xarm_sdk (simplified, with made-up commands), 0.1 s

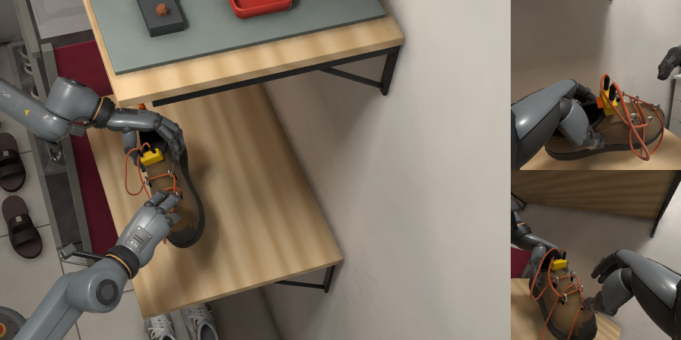R 542 -146 208, 52 56 -65, 65 24 72, 40, tips 17 18 123, 26 75 125, 6 75 125, -13 40 67. L 587 2 166, 27 -55 -79, -93 5 -35, 54, tips 6 -8 123, 26 -76 125, 6 -82 124, -16 -89 121. Camera 324 -1005 1558, 25 53 -81, 93 -36 5
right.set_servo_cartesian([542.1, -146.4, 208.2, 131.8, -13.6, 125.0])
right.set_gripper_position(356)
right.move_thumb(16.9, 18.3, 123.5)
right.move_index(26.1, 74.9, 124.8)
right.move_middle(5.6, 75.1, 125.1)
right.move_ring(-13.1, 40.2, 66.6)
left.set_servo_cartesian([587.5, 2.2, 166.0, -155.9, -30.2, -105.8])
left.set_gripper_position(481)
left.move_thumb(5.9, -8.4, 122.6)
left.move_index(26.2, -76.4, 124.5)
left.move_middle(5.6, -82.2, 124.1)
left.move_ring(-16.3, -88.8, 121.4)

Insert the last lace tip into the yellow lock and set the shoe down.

right.set_servo_cartesian([543.3, -139.1, 199.8, 139.1, -9.8, 118.8])
right.set_gripper_position(357)
right.move_thumb(17.0, 18.2, 123.5)
right.move_index(26.2, 75.2, 124.8)
right.move_middle(5.6, 75.1, 125.0)
right.move_ring(-13.3, 40.1, 67.2)
left.set_servo_cartesian([590.0, 3.9, 155.3, -162.4, -32.1, -103.7])
left.set_gripper_position(350)
left.move_thumb(17.3, -59.9, 107.8)
left.move_index(24.3, -53.0, 118.3)
left.move_middle(5.6, -70.5, 122.2)
left.move_ring(-15.3, -80.8, 121.2)
